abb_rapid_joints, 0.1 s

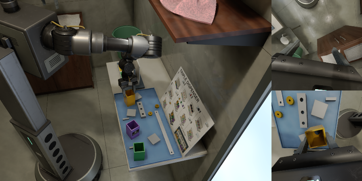R joints 78 57 -124 116 -62 -24 93, 323 -420 935, -10 -14 -99, -81 58 0, 55. L joints 125 37 -126 98 -73 25 147, 540 330 1261, 0 0 -100, 0 100 0, 110. Torso joints 936. Camera -493 -888 1941, 62 32 -72, 47 -88 1
T_ROB_R: MoveAbsJ [77.5,56.5,-123.5,115.7,-62.1,-23.9,92.6], vmax, fine, tool0;
T_ROB_R: g_MoveTo 55.0;
T_ROB_L: MoveAbsJ [124.8,36.5,-126.0,98.1,-72.6,25.2,146.7], vmax, fine, tool0;
T_ROB_L: g_MoveTo 110.0;
Set_torso [936.4];

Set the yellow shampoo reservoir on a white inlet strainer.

T_ROB_R: MoveAbsJ [80.4,56.7,-122.8,118.4,-65.5,-22.6,94.5], vmax, fine, tool0;
T_ROB_R: g_MoveTo 44.4;
T_ROB_L: MoveAbsJ [124.8,36.6,-126.0,98.1,-72.6,25.1,146.6], vmax, fine, tool0;
